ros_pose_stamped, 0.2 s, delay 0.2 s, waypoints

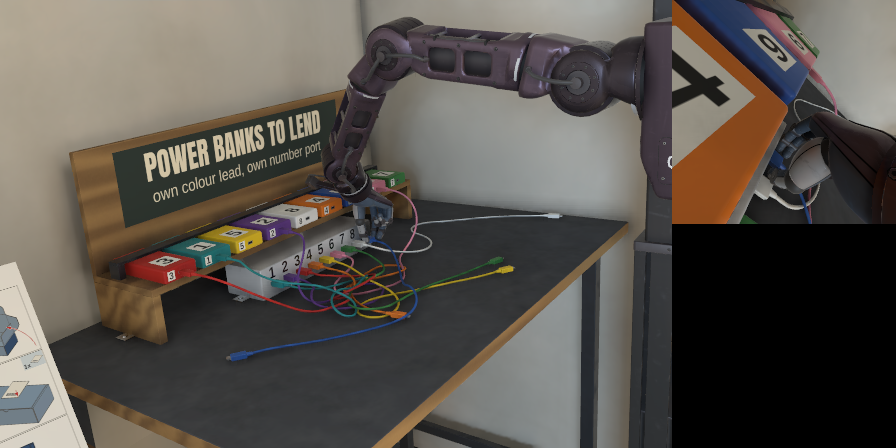R -65 -645 872, 0 0 -100, -100 4 0, 21, tips 12 23 104, 20 57 105, 6 57 105, -8 33 56, -18 33 50. Base. Camera 1081 158 1322, -76 -59 -29, -59 80 -9
pose: {position: {x: -0.0653, y: -0.6449, z: 0.8724}, orientation: {x: 0.694, y: -0.720, z: 0.001, w: 0.000}}
gripper: {position: 0.0211}
thumb: {thumb_x: 0.0124, thumb_y: 0.0233, thumb_z: 0.1039}
index: {index_x: 0.0195, index_y: 0.0572, index_z: 0.1052}
middle: {middle_x: 0.0056, middle_y: 0.0568, middle_z: 0.1051}
ring: {ring_x: -0.0085, ring_y: 0.0333, ring_z: 0.0556}
little: {little_x: -0.0182, little_y: 0.0325, little_z: 0.0498}
base: {forward: 0.0000, left: 0.0000, turn_left: 0.000}

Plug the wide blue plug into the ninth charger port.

pose: {position: {x: -0.0654, y: -0.6441, z: 0.8706}, orientation: {x: 0.694, y: -0.720, z: 0.001, w: 0.001}}
gripper: {position: 0.0178}
thumb: {thumb_x: 0.0124, thumb_y: 0.0265, thumb_z: 0.1042}
index: {index_x: 0.0195, index_y: 0.0522, index_z: 0.1052}
middle: {middle_x: 0.0056, middle_y: 0.0518, middle_z: 0.1051}
little: {little_x: -0.0180, little_y: 0.0324, little_z: 0.0498}
base: {forward: -0.0004, left: 0.0004, turn_left: 0.000}
